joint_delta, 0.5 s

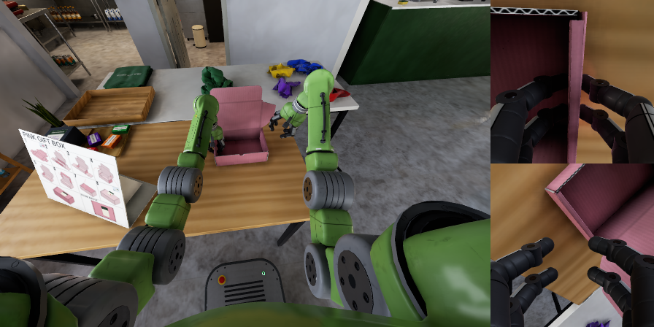R joints 10 9 87 23 63 -129 -10, 625 -224 974, 30 24 -92, 55 74 37, 34, tips 18 -26 147, 18 24 147, -18 24 147, -18 -24 147. L joints -13 37 37 30 42 -124 -34, 665 69 847, 7 0 -100, 0 100 0, 5, tips 18 12 146, 18 -10 146, -18 -10 146, -18 12 146. Torso joints 619. Base. Camera 108 -10 1457, 59 -7 -81, -12 -99 0

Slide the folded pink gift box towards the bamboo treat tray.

R500500500500500500500557t500472500i500530500m500530500r500470500 L500500500500499501500524t500514500i500483500m500483500r500515500
